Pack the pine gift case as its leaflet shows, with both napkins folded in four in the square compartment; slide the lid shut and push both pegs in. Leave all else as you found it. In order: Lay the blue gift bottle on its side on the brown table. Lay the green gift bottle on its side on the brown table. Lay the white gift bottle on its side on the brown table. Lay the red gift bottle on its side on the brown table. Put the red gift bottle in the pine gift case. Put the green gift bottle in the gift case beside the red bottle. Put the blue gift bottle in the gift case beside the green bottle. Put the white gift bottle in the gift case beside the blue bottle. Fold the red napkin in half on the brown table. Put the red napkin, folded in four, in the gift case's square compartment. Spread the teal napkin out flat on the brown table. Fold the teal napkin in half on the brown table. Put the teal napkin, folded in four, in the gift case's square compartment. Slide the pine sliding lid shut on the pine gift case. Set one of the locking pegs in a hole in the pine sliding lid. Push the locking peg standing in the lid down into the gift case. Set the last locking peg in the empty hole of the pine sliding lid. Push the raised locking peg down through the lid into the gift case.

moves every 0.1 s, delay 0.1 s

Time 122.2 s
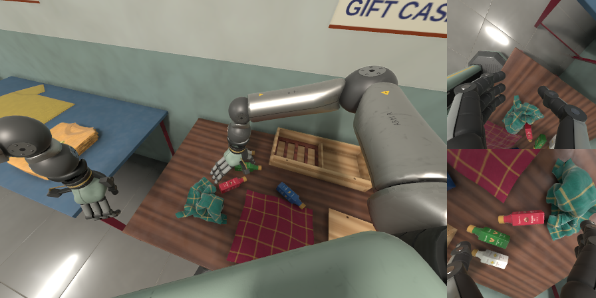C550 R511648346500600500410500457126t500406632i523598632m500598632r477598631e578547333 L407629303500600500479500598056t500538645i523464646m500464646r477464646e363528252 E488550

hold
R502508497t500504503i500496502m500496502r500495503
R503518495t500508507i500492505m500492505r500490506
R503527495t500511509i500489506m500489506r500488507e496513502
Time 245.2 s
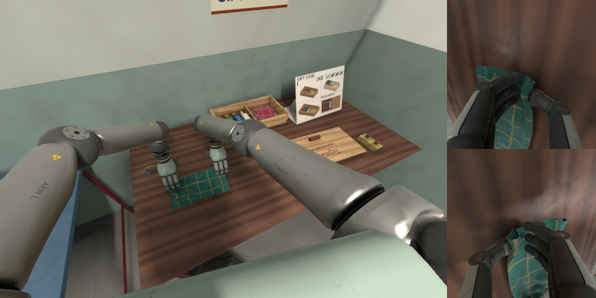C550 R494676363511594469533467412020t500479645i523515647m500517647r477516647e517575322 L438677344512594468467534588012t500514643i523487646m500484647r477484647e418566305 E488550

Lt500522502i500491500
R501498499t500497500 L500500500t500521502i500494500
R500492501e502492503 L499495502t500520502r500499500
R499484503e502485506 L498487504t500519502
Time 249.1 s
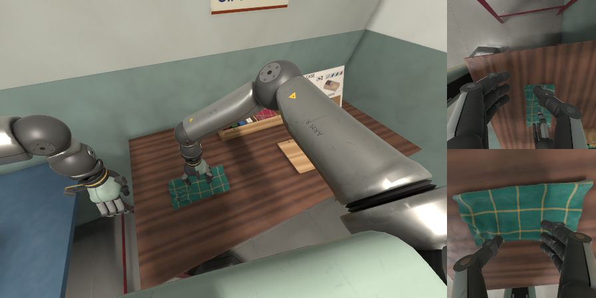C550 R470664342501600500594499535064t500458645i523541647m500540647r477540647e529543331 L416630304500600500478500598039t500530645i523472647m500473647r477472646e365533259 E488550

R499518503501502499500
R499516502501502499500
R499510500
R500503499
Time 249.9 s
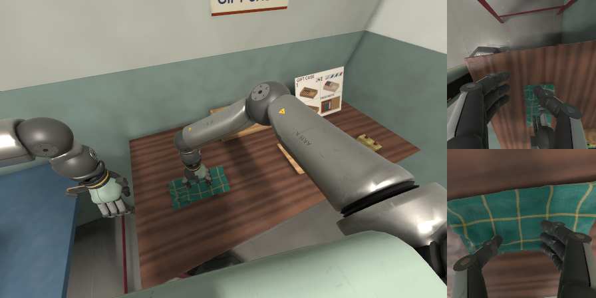C550 R469673343502600501595498532064t500458645i523541647m500540647r477540647e526554330 L417631304500600500478500598039t500530645i523472647m500473647r477472646e365534260 E488550

R501514500
R501512500e499516499
R501510499e500517499
R501507499e499514499
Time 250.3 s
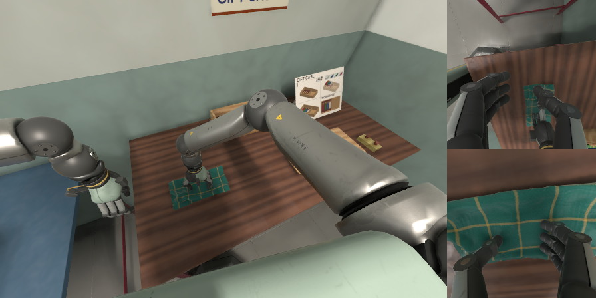C550 R469679344501600500595499532064t500458645i523541647m500540647r477540647e526558330 L416631304500600500478500598039t500530645i523472647m500473647r477472646e365533259 E488550

R501504500
R501503499
R501503499
Rm500501500
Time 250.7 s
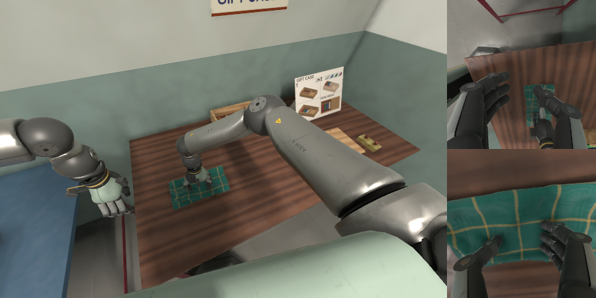C550 R469680344502600501595498532064t500458645i523541646m500540646r477540646e526562330 L416631305500600500478500598039t500530645i523472647m500473647r477472646e365534260 E488550

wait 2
Rt500504500i500496500m500496500r500496500
R501503500t500505500i500495500m500495500r500495500
hold
R501503498t500505500i500495500m500495500r500495500
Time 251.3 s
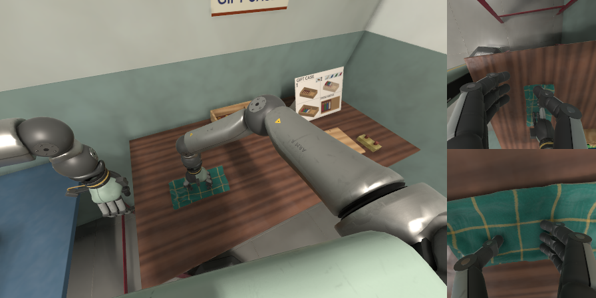C550 R469680344502600501595498532061t500460645i523539646m500538646r477539646e526562330 L416631305500600500478500598039t500530645i523472647m500473647r477472646e365534260 E488550

Rt500505500i500495500m500495500r500495500
Rt500505500
Rt500505500i500495500m500495500r500495500
Rt500505500
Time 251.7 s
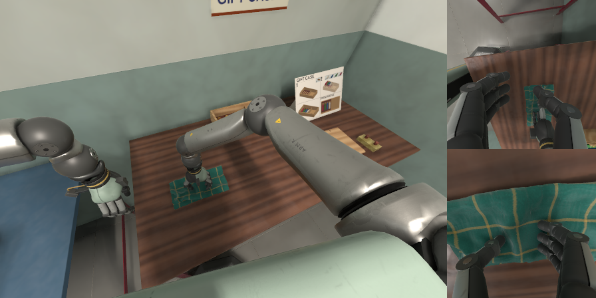C550 R469680344502600501595498532054t500463645i523535646m500534646r477535646e526561330 L416631305500600500478500598039t500530645i523472647m500473647r477472646e365534260 E488550

Rt500505500i500496500m500495500r500495500
Rt500505500i500496500
Rt500505500i500496500m500496500r500496500
Rt500505500i500496501m500496501r500496501
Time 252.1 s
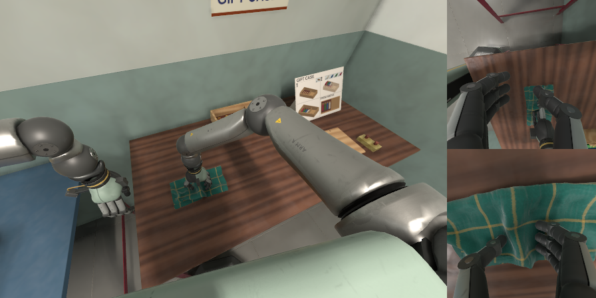C550 R469680344501600501595498532047t500466645i523532646m500531646r477531646e526561330 L416631305500600500478500598039t500530645i523472647m500473647r477472646e365534260 E488550

Rt500505500i500496501m500496501r500496501
Rt500505500i500496500m500496500r500496500
Rt500505500i500495500m500495500r500495500
Rt500505500i500495500m500495500r500495500
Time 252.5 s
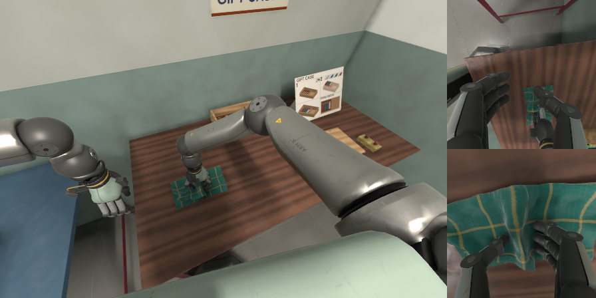C550 R469680344502600501595498532040t500470645i523528647m500527647r477528647e526561330 L416631305500600500478500598039t500530645i523472647m500473647r477472646e365534260 E488550

Rt500505500m500495500r500495500
Rt500505500i500496500m500495500r500495500
Rt500505500i500496500m500496500r500495500
Rt500506499i500496500m500496500r500496500
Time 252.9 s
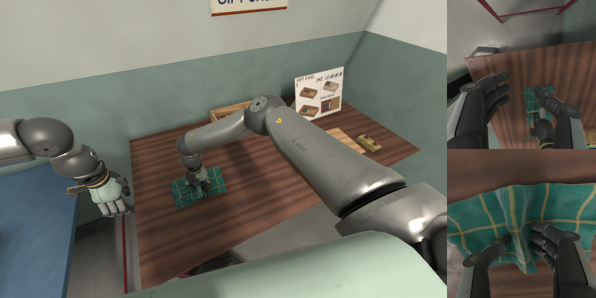C550 R469680344501600501595499532032t500473645i523524646m500522646r477523646e526561330 L416631305500600500478500598039t500530645i523472647m500473647r477472646e365534260 E488550

Ri500496500m500496500r500496500
Rt500506499i500496500m500496500r500496500
Rt500505500i500496500m500496500r500496500
Ri500496501m500496501r500496501
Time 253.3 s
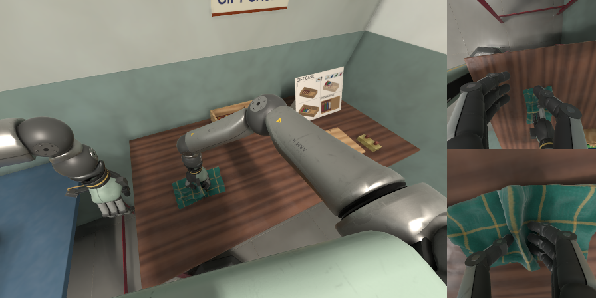C550 R469680344501600501595499532023t500478645i523519646m500518646r477518646e526561330 L416631305500600500478500598039t500530645i523472647m500473647r477472646e365534260 E488550

Rt500504501m500496501r500496501
Rt500504500i500496500m500496500r500496500
Rt500505500i500495500m500495500r500495500
Rt500505500m500495500r500495500
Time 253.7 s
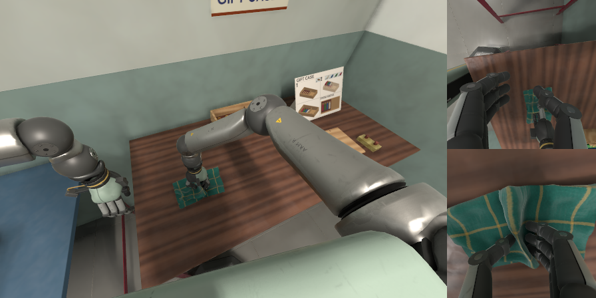C550 R469680344501600501595498532015t500481645i523515646m500514647r477514646e526561330 L416631305500600500478500598039t500530645i523472647m500473647r477472646e365534260 E488550

Rt500505500i500496500r500496500
Rt500505500i500496500m500495500r500495500
Rt500506499i500495500m500495500r500495500
Rt500506499m500495500r500495500
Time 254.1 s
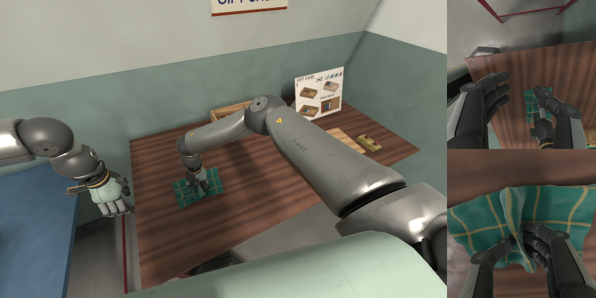C550 R469680344501600501595499532008t500484645i523511646m500509646r477509646e526561330 L416631305500600500478500598039t500530645i523472647m500473647r477472646e365534260 E488550

Rt500506499i500495500m500495500r500495500
Rt500506500i500496500m500495500r500495500
Ri500495500m500499500r500495500
Rt500501499i500495500
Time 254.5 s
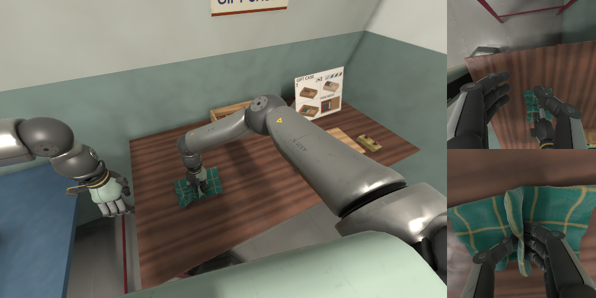C550 R469680344501600501595499532001t500486646i523506647m500505647r477504647e526561330 L416631305500600500478500598039t500530645i523472647m500473647r477472646e365534260 E488550

Rt500504498i500499500m500497499r500498499
Rt500509496i500498498m500494498r500496498
Rt500514494i500496497m500492497r500494497
Rt500516493i500495497m500491497r500493497
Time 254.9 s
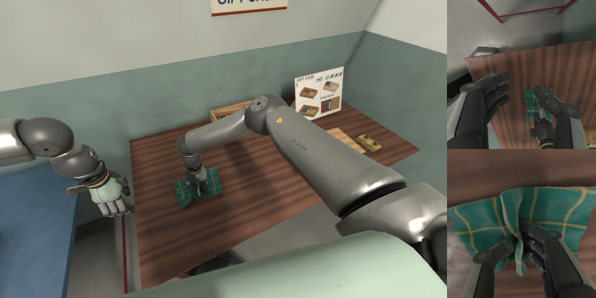C550 R469680344501600501595499532001t500486646i523503647m500505647r477502647e527561330 L416631305500600500478500598039t500530645i523472647m500473647r477472646e365534260 E488550

hold
Rr500496498
hold
R502503498
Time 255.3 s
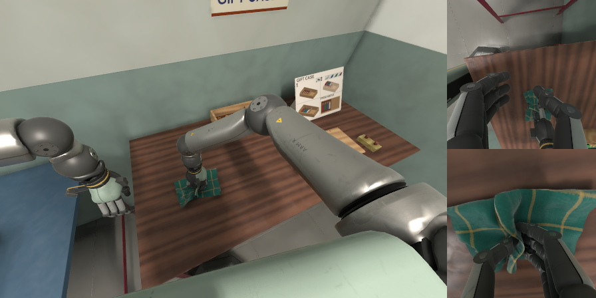C550 R469680344501600501595499532000t500488645i523500644m500505647r477497645e526561330 L416631305500600500478500598039t500530645i523472647m500473647r477472646e365534260 E488550

R502494498
R502483498
R501468499
R501458499i500499500
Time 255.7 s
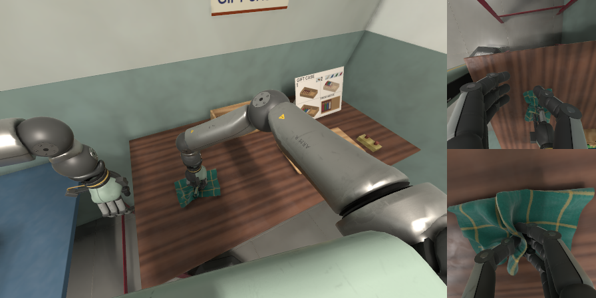C550 R469676344501600500595499532000t500490644i523499644m500508648r477496644e527559330 L416631304500600500478500598039t500530645i523472647m500473647r477472646e365534259 E488550

R502453498m500488495
R502453498
R501454500
R501455500
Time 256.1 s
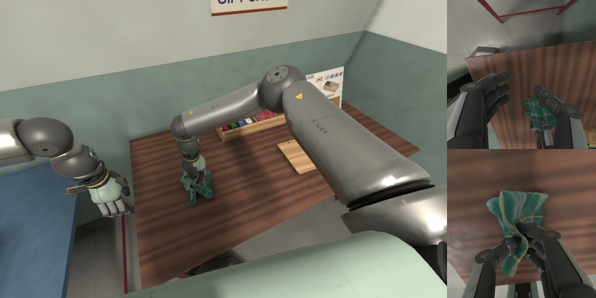C550 R469656344501600501595499532000t500491644i523499644m500508649r477496644e532546332 L416631304500600500478500598039t500530645i523472647m500473647r477472646e365534260 E488550

R507455502500501501500
R514458506500502502500
R527466514499503505500
R539476521499505507500
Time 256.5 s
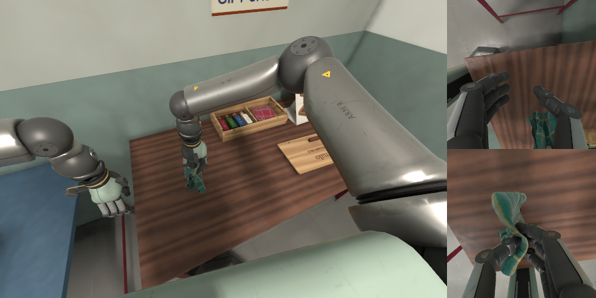C550 R473637346499600501595501530000t500491644i523499644m500509649r477496644e539534332 L417631304501600500478500598039t500530645i523472647m500473647r477472646e365534260 E488550

R546485525500506508500
R547490526500506509500
R547493526499506509500
R547493526499507509500e553501491
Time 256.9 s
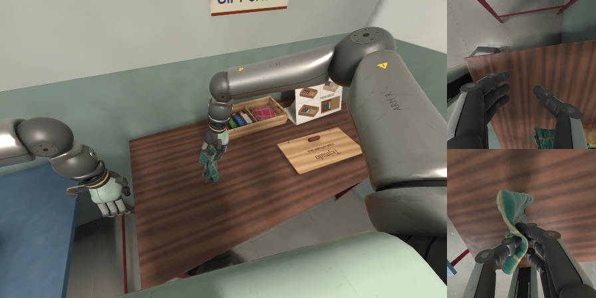C550 R491631357486599501597513521000t500491644i523499644m500509649r477496644e564531333 L416631304500600500478500598039t500530645i523472647m500473647r477472646e365534259 E488550

R547492526499507508500
R547492527499506508500
R548493527499506509500
R548493527499506509500
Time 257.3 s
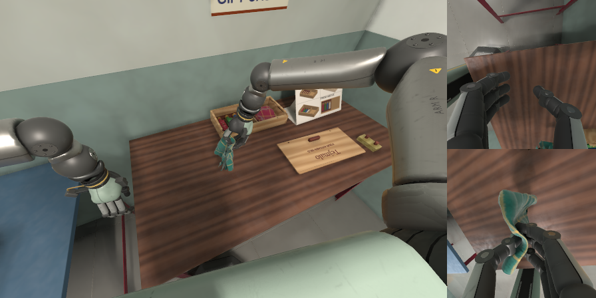C550 R511628370474597501596526512000t500491644i523499644m500509649r477496644e586532328 L416631304500600500478500598039t500530645i523472647m500473647r477472646e365534259 E488550

R548493527499506509500
R547493527499506508500
R547493527498507508500
R545492526498506508500
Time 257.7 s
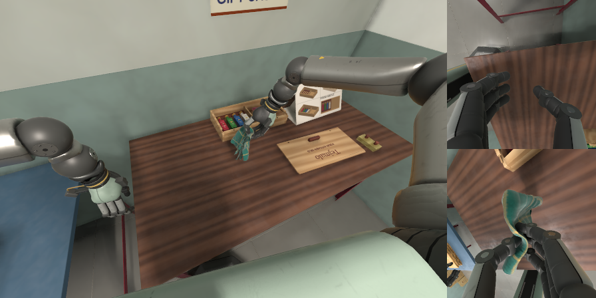C550 R531626382462592502592538502000t500491644i523499644m500509649r477496644e602535321 L416631304500600500478500598039t500530645i523472647m500473647r477472646e364534259 E488550

R539493522499505507500
R529495516500504506500
R516497508
R505498502
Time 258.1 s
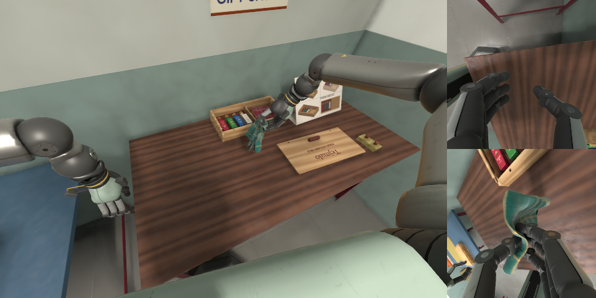C550 R547623391453588503588547495000t500491644i523499644m500509649r477496644e607538318 L416631304500600500478500598039t500530645i523472647m500473647r477472646e364534259 E488550

Rt500511495
hold
hold
hold
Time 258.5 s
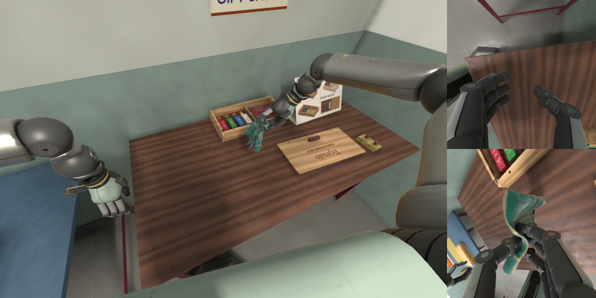C550 R547623391453588503588547495000t500492644i523499644m500509649r477496644e608538318 L416631304500600500478500598039t500530645i523472647m500473647r477472646e364534259 E488550

R499499499
hold
R499499498
R499499498
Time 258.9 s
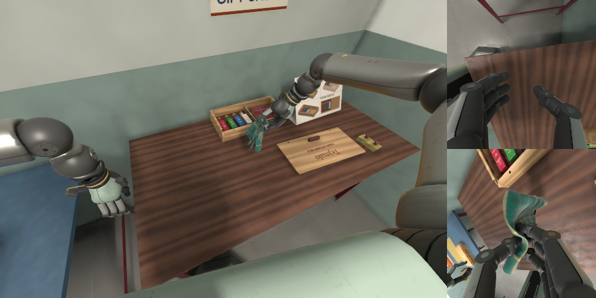C550 R547623391453588503588547495000t500492644i523499644m500509649r477496644e607538318 L416631304500600500478500598039t500530645i523472647m500473647r477472646e364534259 E488550

hold
hold
hold
B500499501
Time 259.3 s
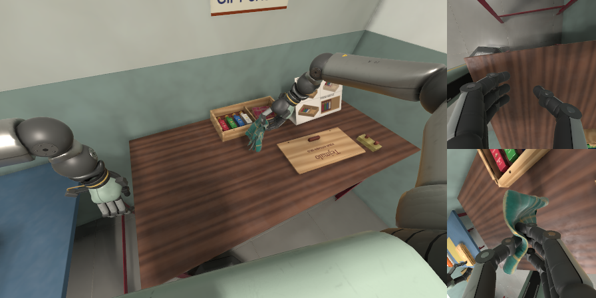C550 R546623391453588503588547495000t500492644i523499644m500509649r477496644e608538318 L416631304500600500478500598039t500530645i523472647m500473647r477472646e364534259 E488550

B502494503
B504486507
B507477512
R504501501499500501500 B509469516
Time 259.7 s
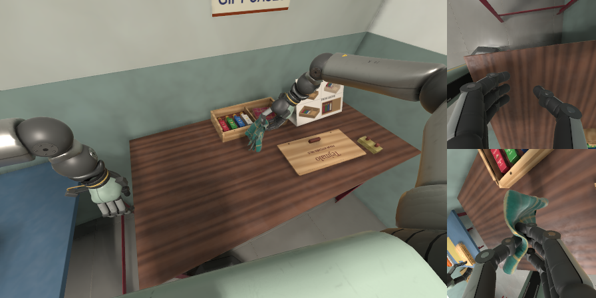C550 R547623392453588504588547495000t500492644i523499644m500509649r477496644e608538318 L417631305501600500478500598039t500530645i523472647m500473647r477472646e365534260 E488550

B511462519
B513456523
B515451526
B517445529
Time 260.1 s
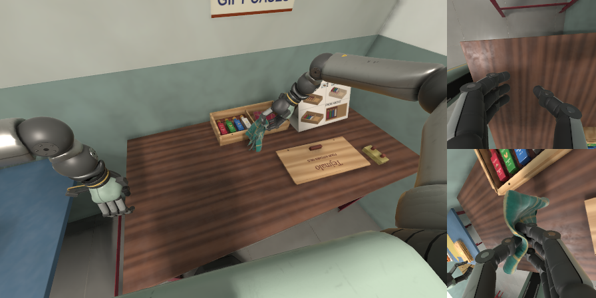C550 R547623391453588503588547495000t500492644i523499644m500509649r477496644e606538316 L416631305500600500478500598039t500530645i523472647m500473647r477472646e362534260 E488550

B518442531
B520437533
B521434535
B522432536
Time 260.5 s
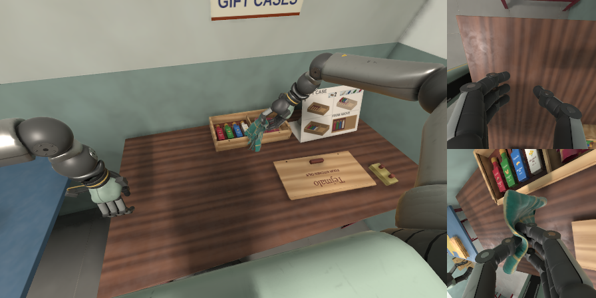C550 R547623392453588503588547495000t500492644i523499644m500509649r477496644e606538316 L416631305500600500478500598039t500530645i523472647m500473647r477472646e362534260 E488550

B522432536
B521434535
B521434535
B521435535
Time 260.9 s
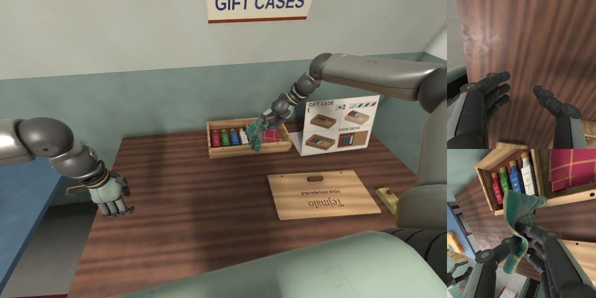C550 R546624391452588502588548495000t500492644i523499644m500509649r477496644e604538315 L416631304500600500478500598039t500530645i523472647m500473647r477472646e361534259 E488550

B520438533
B518442530
B516447528
B515452526
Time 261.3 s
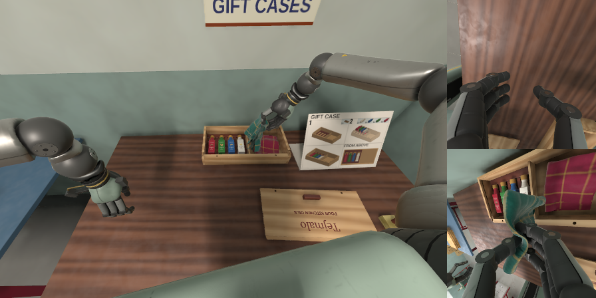C550 R546623391452588503588548495000t500492644i523499644m500509649r477496644e605538316 L416631304500600500478500598039t500530645i523472647m500473647r477472646e361534259 E488550

B513458522
B510465518
B508473515
B506480511
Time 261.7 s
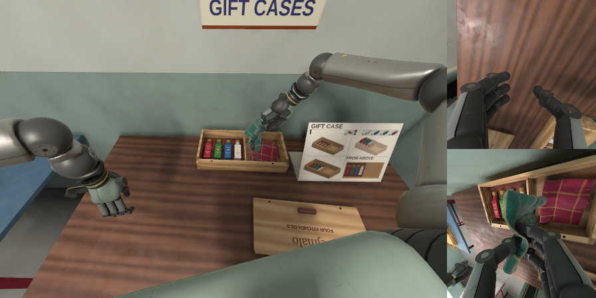C550 R546623391452588502588548495000t500492644i523499644m500509649r477496644e606538316 L416631304500600500478500598039t500530645i523472647m500473647r477472646e362534259 E488550

B504488507
B501495502
hold
hold
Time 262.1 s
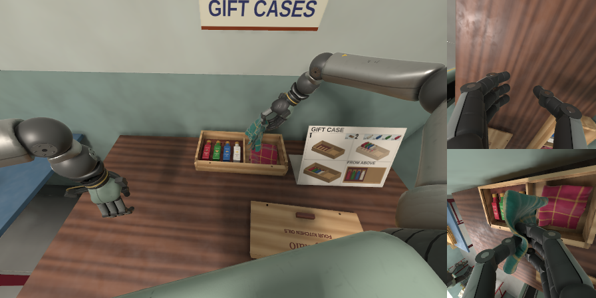C550 R546623391452588503588548495000t500492644i523499644m500509649r477496644e607538318 L416631304500600500478500598039t500530645i523472647m500473647r477472646e364534258 E488550

hold
hold
hold
hold
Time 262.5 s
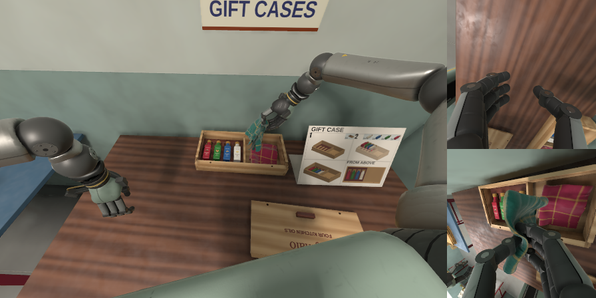C550 R547623391453588503588548495000t500492644i523499644m500509649r477496644e607538318 L416631304500600500478500598039t500530645i523472647m500473647r477472646e364534259 E488550

hold
hold
R500508498t500510496m500488495
R501519499t500508496i500501500m500489495r500501500
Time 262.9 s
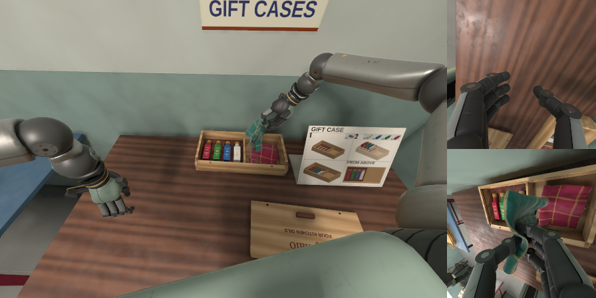C550 R547623391453588503588548495000t500492644i523499644m500509649r477496644e607538318 L416631304500600500478500598039t500530645i523472647m500473647r477472646e364534259 E488550

R498531499500500499500t500507498i500501501m500489496r500502501
R494538500t500506498i500502501m500490496
R494540500t500505498
R498538499
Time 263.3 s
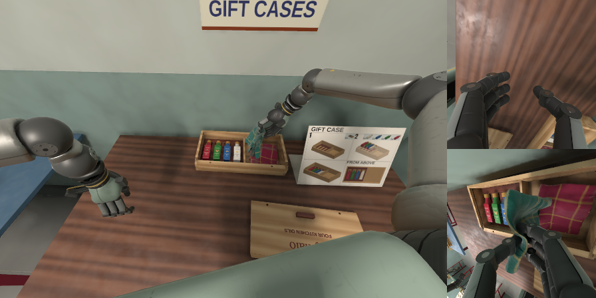C550 R545636391453588502588547495000t500492644i523500645m500509649r477497645e605544321 L416631304500600500478500598039t500530645i523472647m500473647r477472646e364534259 E488550

R505535498501500499500
R513531498500500496500t500504498
R518529498500500493500
R518527498500500492500
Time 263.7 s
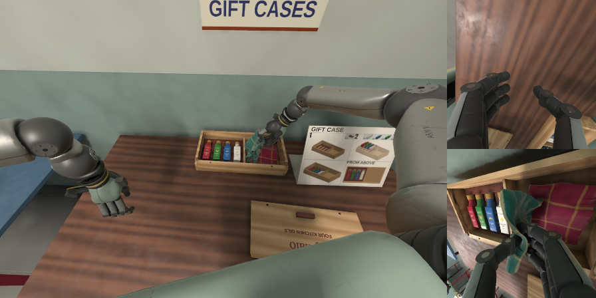C550 R548652391456590502590544495000t500492644i523501645m500509649r477497645e602551323 L416631304500600500478500598039t500530645i523472647m500473647r477472646e364534259 E488550

R519525497499500488500
R519522498499500485500
R518520498499500483500r500501501
R518519497499500482500e477509511
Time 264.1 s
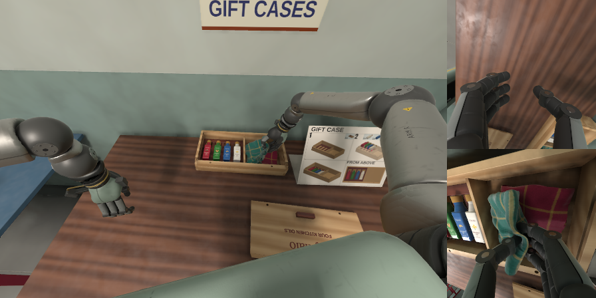C550 R557664391474597501596526495000t500492644i523501645m500509649r477497645e597554326 L416631304500600500478500598039t500530645i523472647m500473647r477472646e364534259 E488550

R515515497500500484500
R511510498500500488500
R506504499
hold
